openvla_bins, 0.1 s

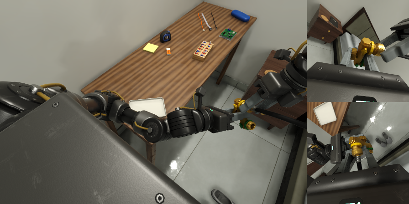R 281 19 464, -30 56 77, 95 6 32, 43. L 280 34 522, 96 -14 26, 28 20 -94, 36. Camera 644, 0 -59 -81

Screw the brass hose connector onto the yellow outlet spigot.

128 128 128 133 132 111 7 128 128 128 128 128 128 0
